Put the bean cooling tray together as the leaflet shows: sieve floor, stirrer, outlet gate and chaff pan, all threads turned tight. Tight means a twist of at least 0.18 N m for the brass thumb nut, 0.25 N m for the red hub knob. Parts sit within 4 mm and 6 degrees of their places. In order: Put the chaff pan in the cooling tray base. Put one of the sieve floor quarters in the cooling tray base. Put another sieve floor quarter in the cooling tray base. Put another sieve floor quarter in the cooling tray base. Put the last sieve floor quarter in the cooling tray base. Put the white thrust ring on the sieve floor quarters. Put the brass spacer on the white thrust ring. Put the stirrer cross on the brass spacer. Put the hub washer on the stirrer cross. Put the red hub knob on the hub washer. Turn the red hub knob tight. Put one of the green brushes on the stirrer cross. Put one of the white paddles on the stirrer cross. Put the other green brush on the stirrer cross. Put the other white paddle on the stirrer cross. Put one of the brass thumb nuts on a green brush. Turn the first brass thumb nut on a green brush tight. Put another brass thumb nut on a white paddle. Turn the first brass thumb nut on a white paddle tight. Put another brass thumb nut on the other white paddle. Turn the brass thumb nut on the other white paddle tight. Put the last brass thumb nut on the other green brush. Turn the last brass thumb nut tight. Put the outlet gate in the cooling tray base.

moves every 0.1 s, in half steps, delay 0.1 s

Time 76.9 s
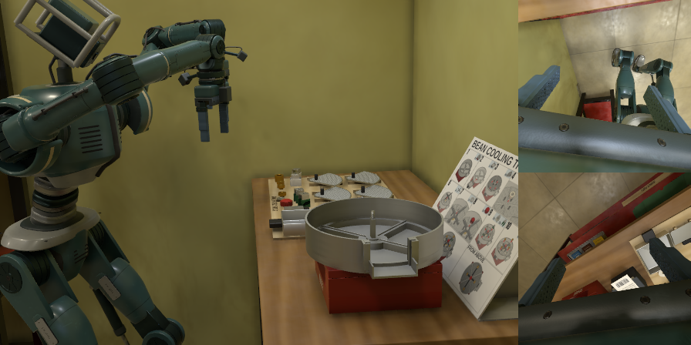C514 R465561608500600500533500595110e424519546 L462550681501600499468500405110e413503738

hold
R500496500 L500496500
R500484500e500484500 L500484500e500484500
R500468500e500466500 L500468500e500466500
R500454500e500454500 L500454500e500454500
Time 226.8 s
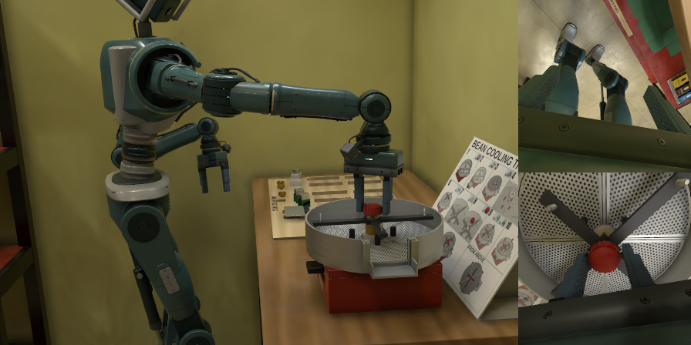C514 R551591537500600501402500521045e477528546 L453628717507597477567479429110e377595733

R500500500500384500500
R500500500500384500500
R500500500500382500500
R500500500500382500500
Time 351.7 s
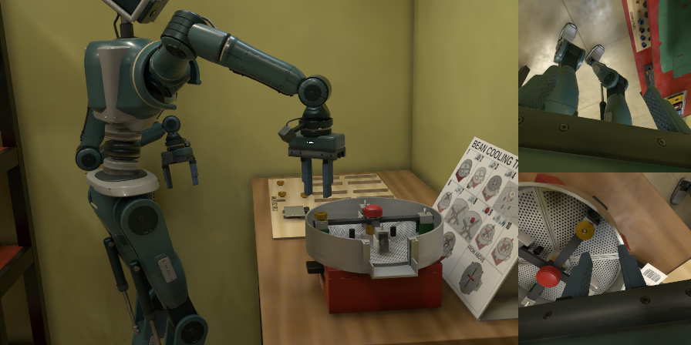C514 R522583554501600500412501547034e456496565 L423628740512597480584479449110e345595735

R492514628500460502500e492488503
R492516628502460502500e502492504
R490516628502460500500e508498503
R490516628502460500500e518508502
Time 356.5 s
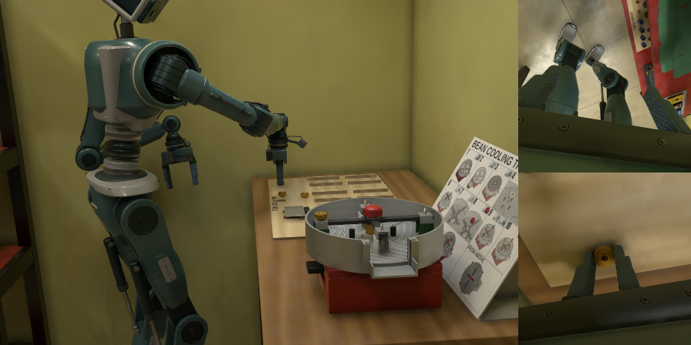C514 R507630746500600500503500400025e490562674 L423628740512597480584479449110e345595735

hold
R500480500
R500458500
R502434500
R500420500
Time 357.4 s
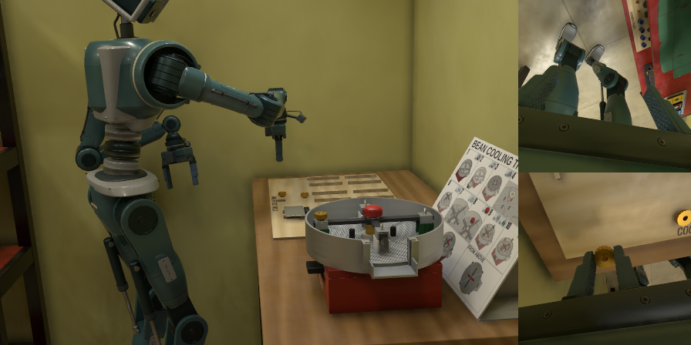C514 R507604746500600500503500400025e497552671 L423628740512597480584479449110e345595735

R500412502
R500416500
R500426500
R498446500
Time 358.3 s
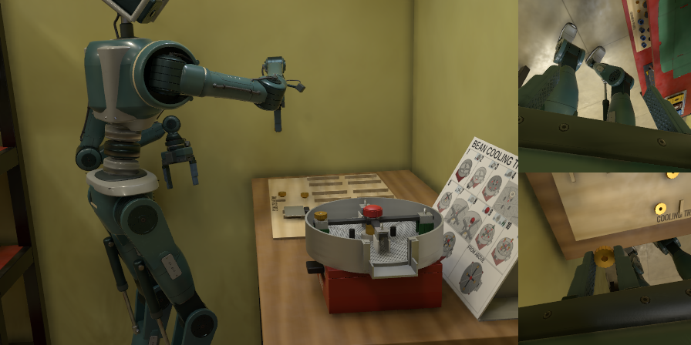C514 R507582746500600500503500400025e500542672 L423628740512597480584479449110e345595735

hold
B499497500
B499491500
B498484500
B497478500
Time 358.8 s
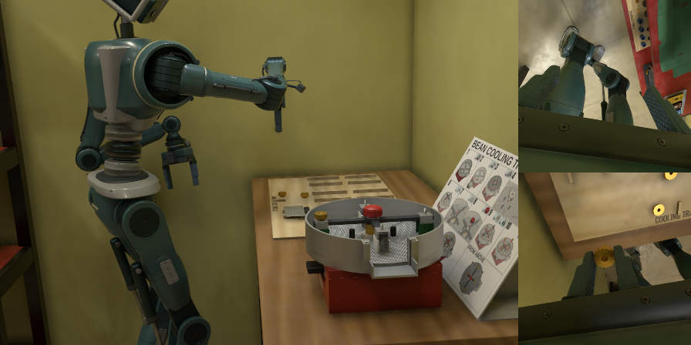C514 R508582743500600500503500400025e502542669 L424628737512597480584479449110e347595732

B495473500
B495469500
B495466500
B495464500
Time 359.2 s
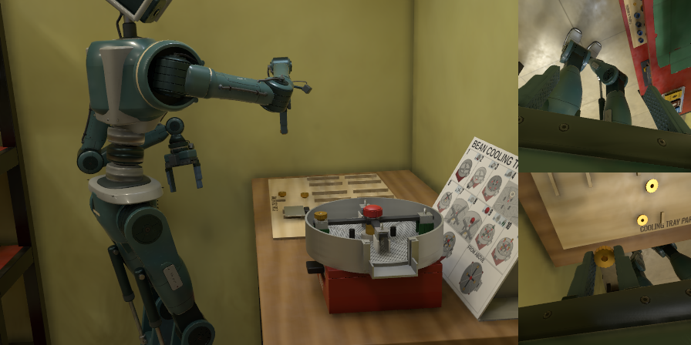C514 R513582731500600500503500400025e506542658 L429628725512597480584479449110e352595720

B494464501
B494466501
B495468500
B496471500
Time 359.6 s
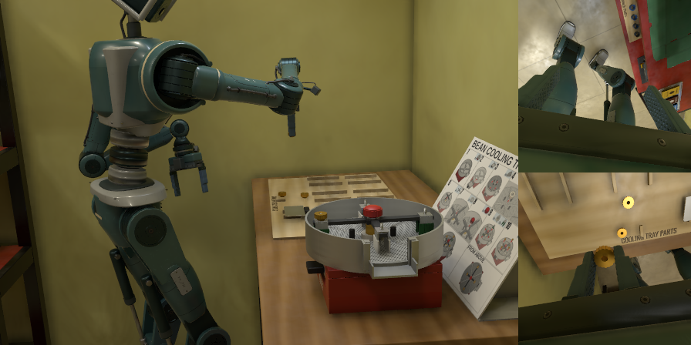C514 R519582717500600500503500400025e512542644 L434627711512597480584479449110e357595706

B496475500
B497480500
B498486500
B499493500
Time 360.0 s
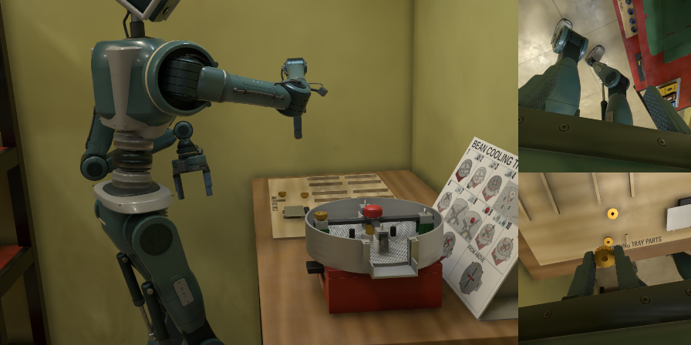C514 R523582709500600500503500400025e516542636 L438627702512597480584479449110e361595698

hold
hold
R504498477500492500500
R508498447500482500500e530494444
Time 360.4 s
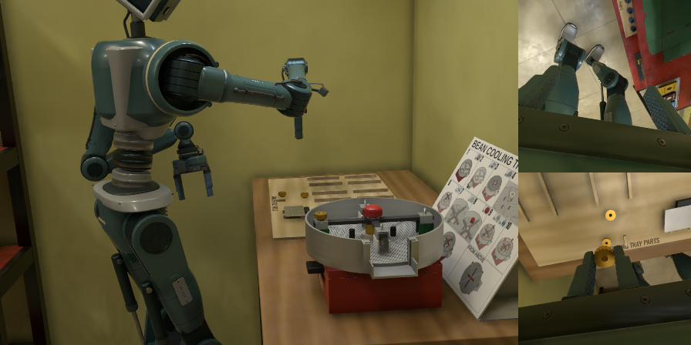C514 R523582706501600500507500400025e517543634 L438628703512597480584479449110e361595698

R513498416500470500500e541492413
R515496398500462500500e543482395
R517496383498458502500e535486383
R518496373498456502500e526488372
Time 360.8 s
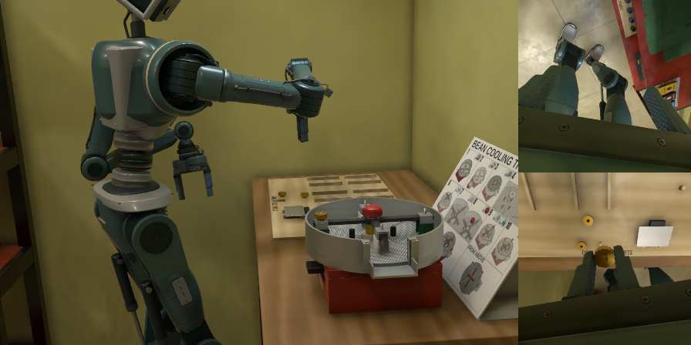C514 R526582687501600500530500405025e525540613 L438627703512597480584479449110e361595698

R518498371498454502500e514494370
R520496369498452500500e502494371
R520496371498452500500
R520496371498452500500
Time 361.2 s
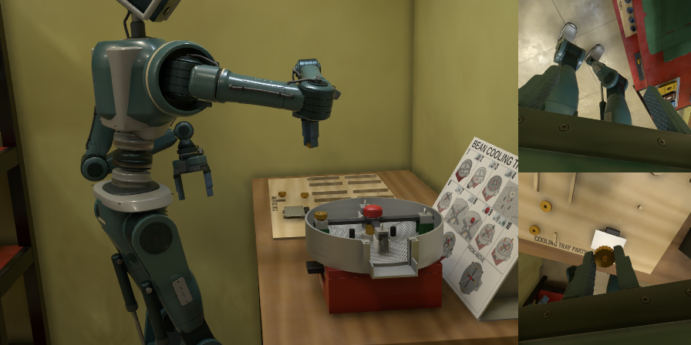C514 R530581657501600500563500423025e526539586 L438627703512597480584479449110e361595698

R518496371498454502500
R520496371500454502500
R518496371500454502500
R520496371498454500500
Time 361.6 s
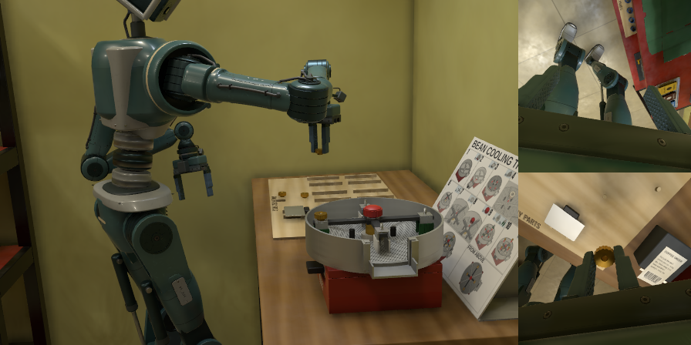C514 R534581633500600501583500445025e517534560 L438628703512597480584479449110e361595698

R518496371498454500500
R518496373500454500500
R518496371500452500500
R518496371498452500500
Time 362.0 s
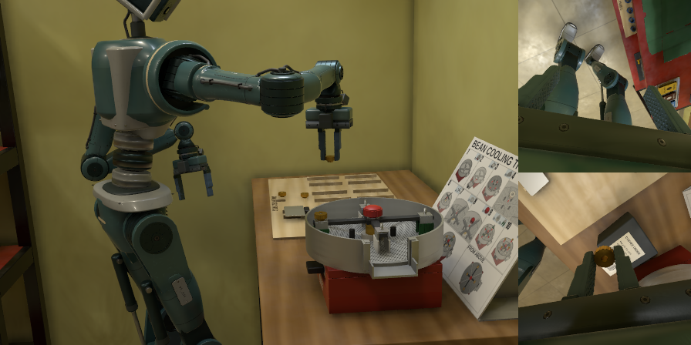C514 R538580603500600501598500480025e502527539 L438628702512597480584479449110e361595698

R520496371498452500500
R518496373500454500500
R518496371500454502500
R518496371500452500500
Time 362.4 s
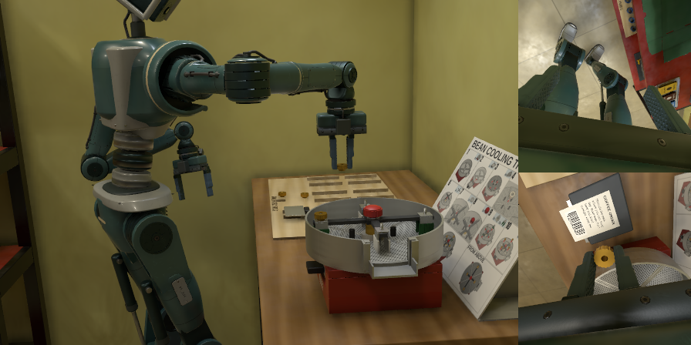C514 R543579576500600501599500513025e486518529 L438628703512597480584479449110e361595698

R518496373500452500500
R518496373498454500500e458484485
R518496371498452500500e469492489
R518496373500452500500e477494492
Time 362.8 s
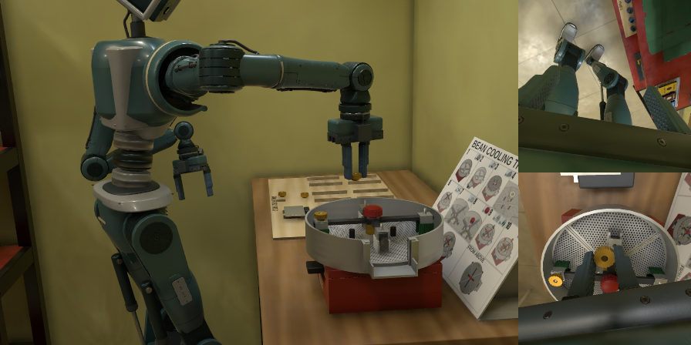C514 R547578549500600501589500546025e476514525 L438628703512597480584479449110e361595698

R518498375500454500500e485498496
R519500377498454500500
R516512386498458500500
R513524402498464500500
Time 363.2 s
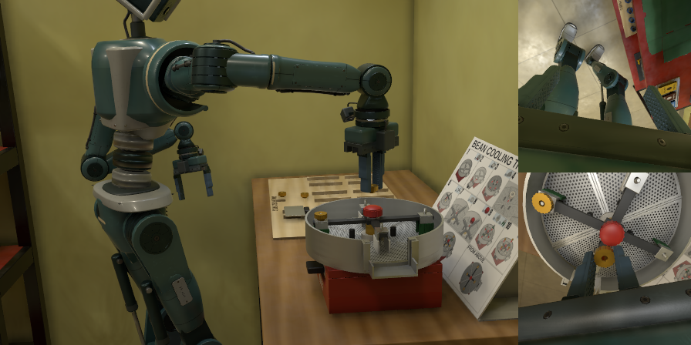C514 R550580524499600501571499570025e475514525 L438628703512597480584479449110e361595698

R511536434498474500500
R506540467498486500500
R503528490498494500500
R500512498
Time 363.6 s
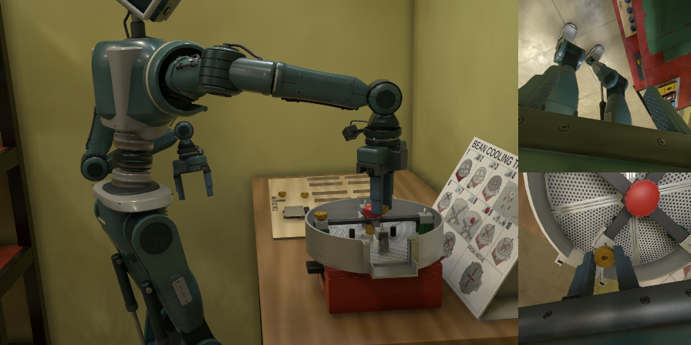C514 R551586517499600500564500577025e478515526 L438628703512597480584479449110e361595698

R500502500
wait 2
R500502500
R500506500502500500500
R500510500
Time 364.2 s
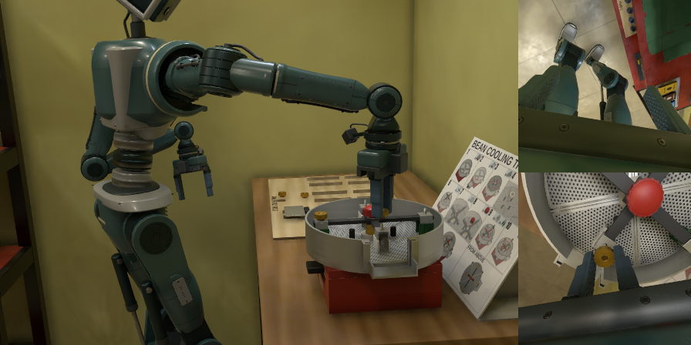C514 R551587517499600501564500577025e479515526 L438628703512597480584479449110e361595698

R500510500
R500510500
R500510500
R500510500
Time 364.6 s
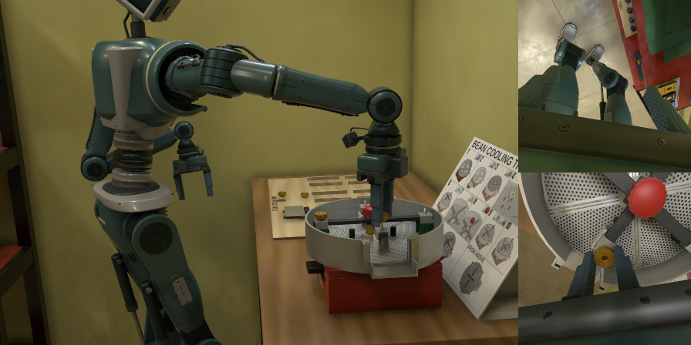C514 R551589517499600501564500577025e479516526 L438628703512597480584479449110e361595698

R500510500
R500510500
R500510500
R500510500
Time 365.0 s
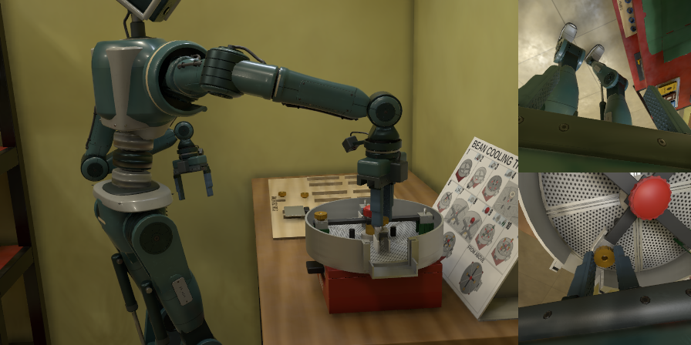C514 R551591517499600501564500577025e480516526 L438628703512597480584479449110e361595698

R500510500
hold
R500500500
hold
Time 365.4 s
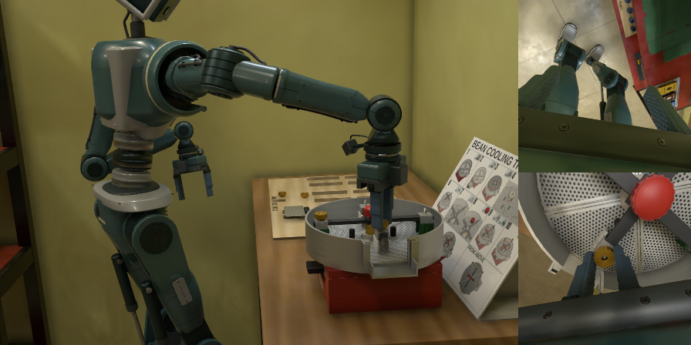C514 R551592517500600501564499577025e480516526 L438628703512597480584479449110e361595698

hold
hold
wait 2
R500500500498546502500
R500500500498592502500
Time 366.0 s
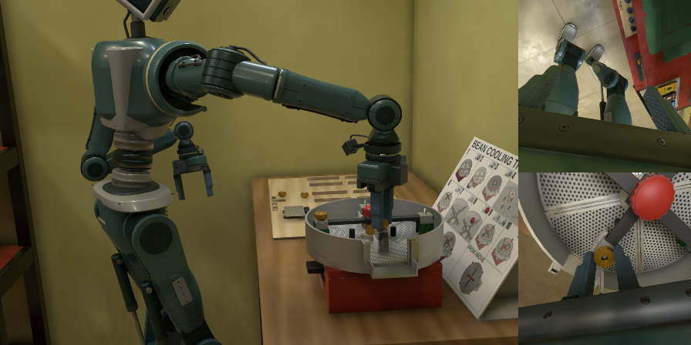C514 R551592517499600501573500569025e480516526 L438628703512597480584479449110e361595698

R500500500498612502500
R500500500498614502500
R500500500498614502500
R500500500498616502500e500504500
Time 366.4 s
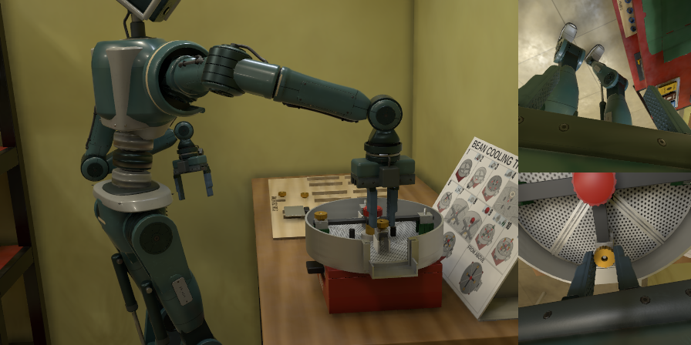C514 R551592517499600501600501494025e480515526 L438628703512597480584479449110e361595698

R500500500496616502500
R500500500496614502500
R500500500498614500500
R500500500498616500500
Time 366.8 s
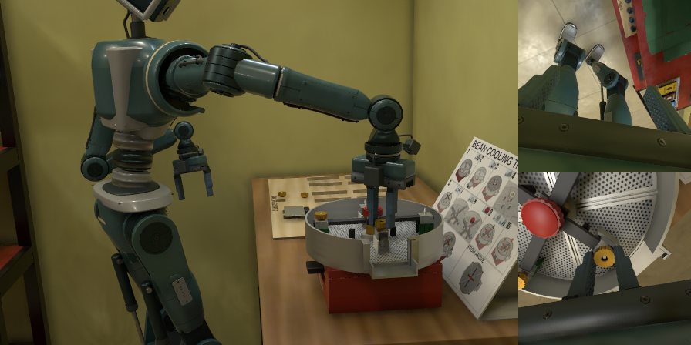C514 R551592517499600501554502416025e481515526 L438628703512597480584479449110e361595698

R500500500498614500500
R502500500498614500500
R502500500496614500500e496500500
R502500500496614500500
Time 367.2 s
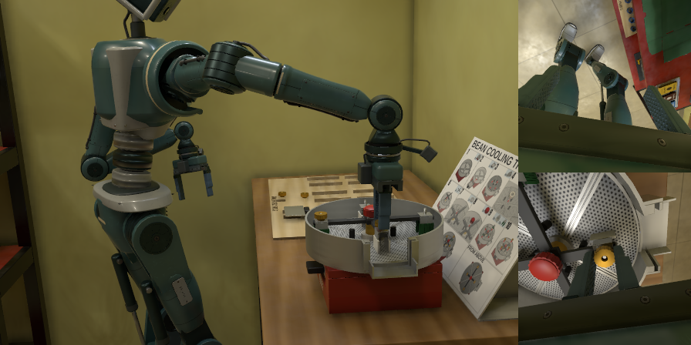C514 R551592517498600501474501403025e481514527 L438628703512597480584479449110e361595698

R502500500496614500500
R502500500496614500500
R502500500496614500500
R502500500496616500500
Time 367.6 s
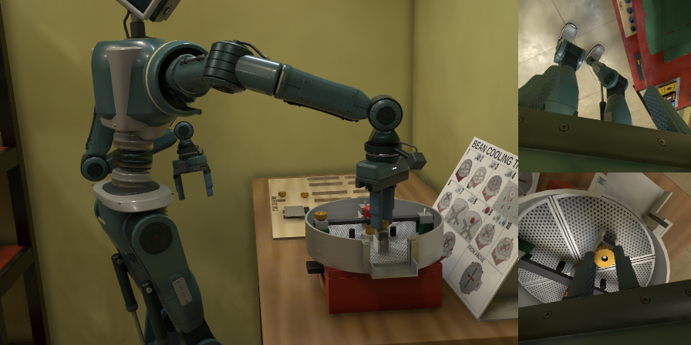C514 R551592517499600501416500445025e481513527 L438628703512597480584479449110e361595698

R500500500498614500500e500498500
R500500500498614500500
R502500500498614500500
R502500500498616500500
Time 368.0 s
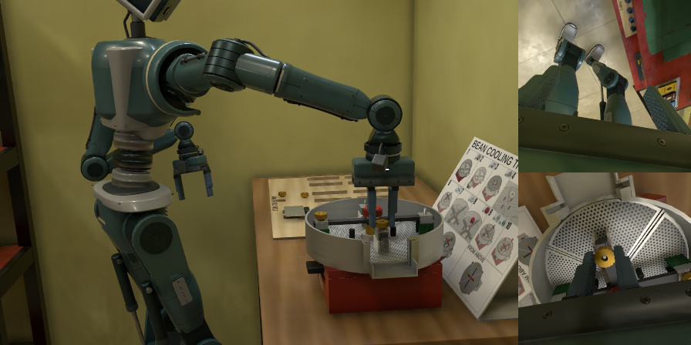C514 R551592517499600501403499525025e481512527 L438628702512597480584479449110e361595698

R502500500498616500500e502502500
R500500500498608500500
R500498500498568500500
hold
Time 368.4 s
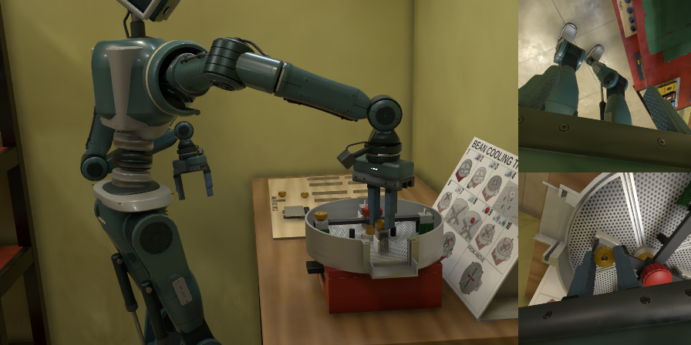C514 R551592517499600501443499582025e482512527 L438627702512597480584479449110e361595698

R500498500500504500500
hold
hold
R500500500500500500510
R500500500500500500508
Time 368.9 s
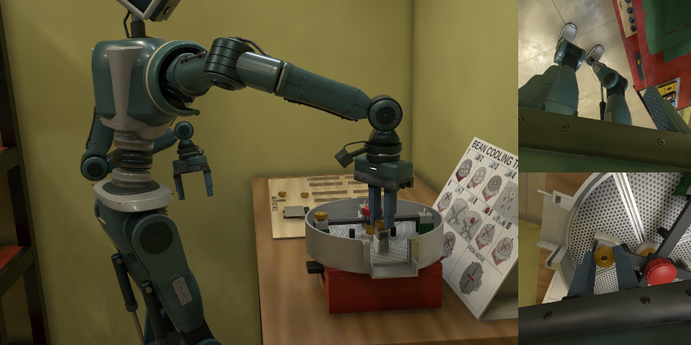C514 R551592517499600501444499583028e482512527 L438628703512597480584479449110e361595698

hold
R500500500
R500500500500492500500
R500500500502454500500
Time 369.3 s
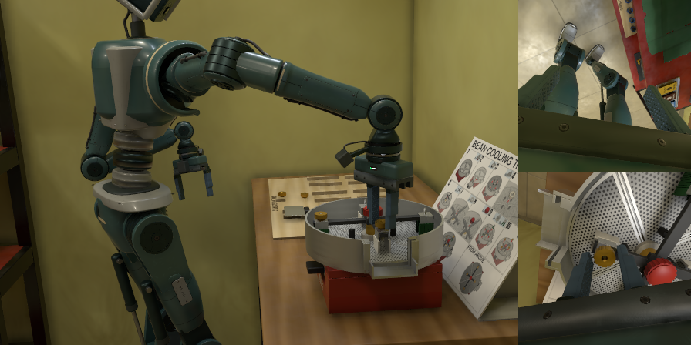C514 R551592517499600501444499583033e482512527 L438628703512597480584479449110e361595698

R500500500502414500500
R500500500502392500500
R500500500500388500500
R500500500500388500500e498506498
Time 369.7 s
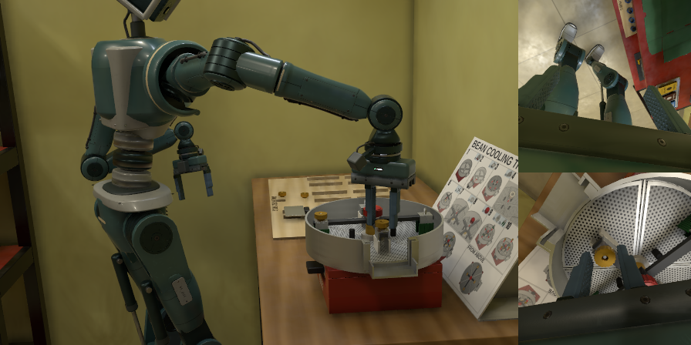C514 R551592517499600501406499535033e482512527 L438628703512597480584479449110e361595698

R500500500502386500500
R500500500502386500500
R500500500502388500500
R500500500502386500500
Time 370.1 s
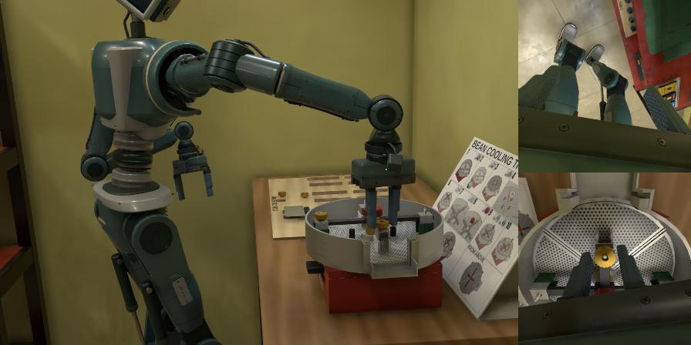C514 R551592517499600501411499455033e481513527 L438628703512597480584479449110e361595698

R500500500502386500500e496506498
R500500500502388498500
R500500500502388498500
R500500500502386500500
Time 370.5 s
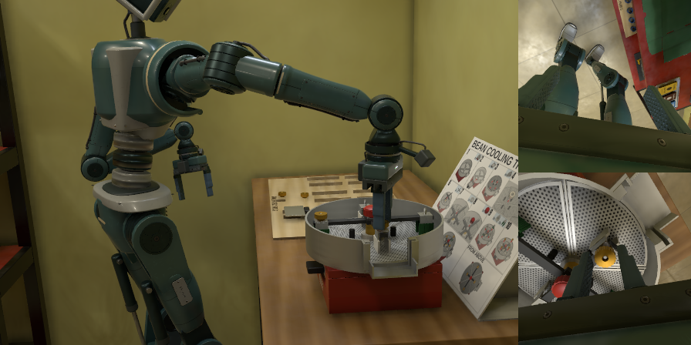C514 R551592517499600501472501404033e481514527 L438628703512597480584479449110e361595698

R500500500500386500500
R500500500502386500500e500508498
R500500500502386500500
R500502500502388500500
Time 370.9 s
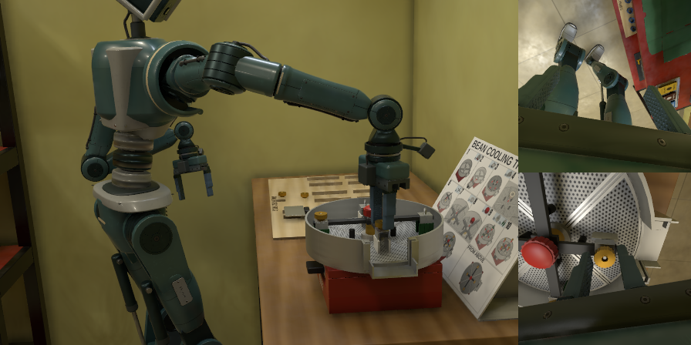C514 R551592517499600501552502415033e481515527 L438627703512597480584479449110e361595698

R500502500502388500500
R500500500502388500500
R500500500502386500500
R500500500502386498500e496508496
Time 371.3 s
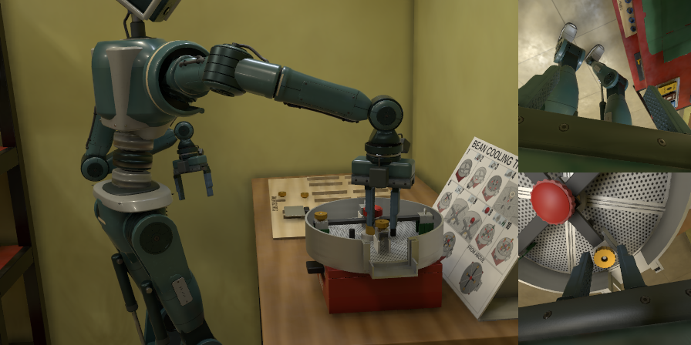C514 R551592517499600501598502479033e481515527 L438628703512597480584479449110e361595698

R500500500502386500500
R500500500502386500500
R500500500500394500481
R500500500500434500500
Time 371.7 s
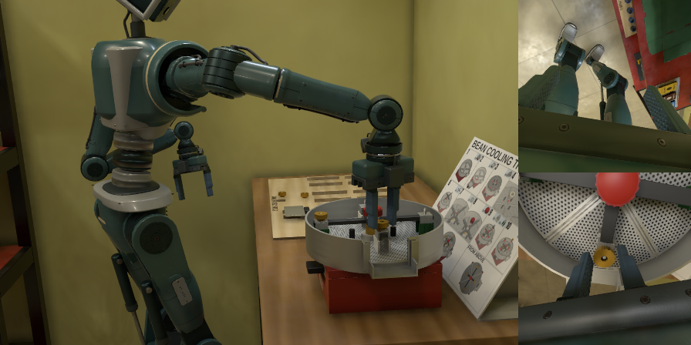C514 R552592517499600501576500565029e480516526 L438628703512597480584479449110e361595698

R498500500500474500500
hold
R500500500500508500500
R500500500500546500500
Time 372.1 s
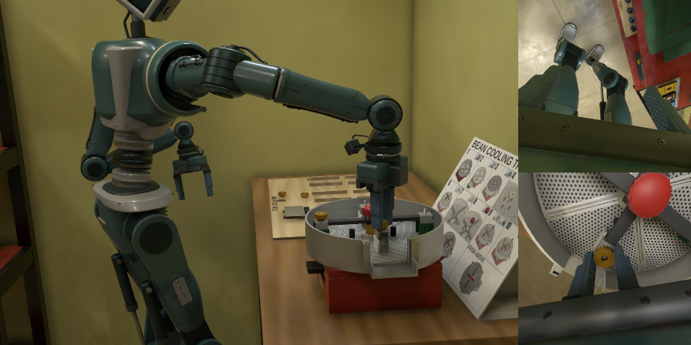C514 R551592517499600501569500573025e480516526 L438628702512597480584479449110e361595698

R500500500500588500500
R500500500498610500500
R500500500498614500500e500500500
R500500500498614500500
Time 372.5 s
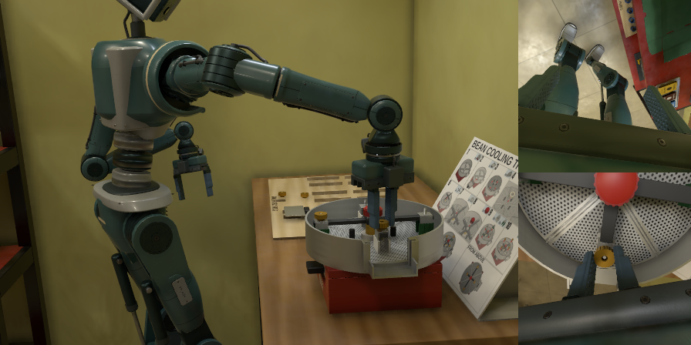C514 R551592517499600501600501508025e480515526 L438628703512597480584479449110e361595698

R500500500498614500500
R500500500498614502500
R500500500498614500500e502500500
R500500500498614500500
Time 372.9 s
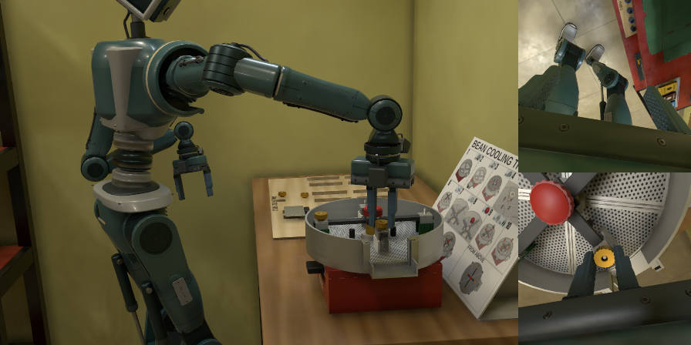C514 R551592517499600501574501432025e481515527 L438627703512597480584479449110e361595698

R500500500498616500500
R500500500498614500500
R500500500498614500500
R500500500498614500500e502500500
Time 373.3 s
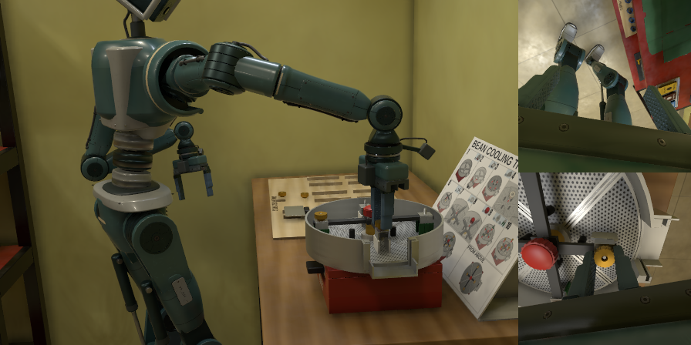C514 R551592517499600501510501401025e481514527 L438628703512597480584479449110e361595698

R500500500498616500500
R500500500498614500500
R500500500498614502500
R500500500498614502500e502504500
